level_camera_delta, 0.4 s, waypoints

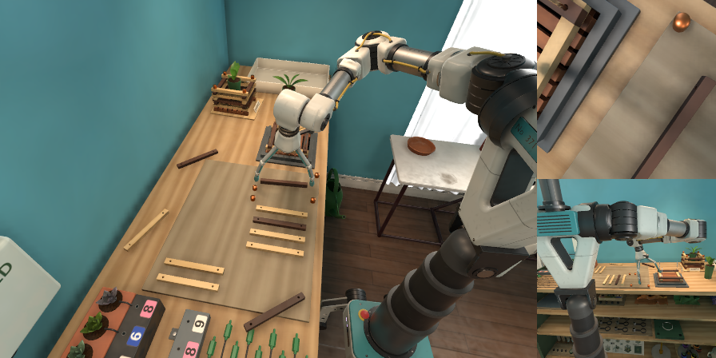R 78 683 725, 3 97 22, -9 22 -97, 175, tips 0 -107 193, 92 53 193, -92 53 193. Base. Camera 721, 2 71 70, 100 -3 0

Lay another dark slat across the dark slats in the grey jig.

R501503500500500500500t500504504i496498504m502499502 B500500500
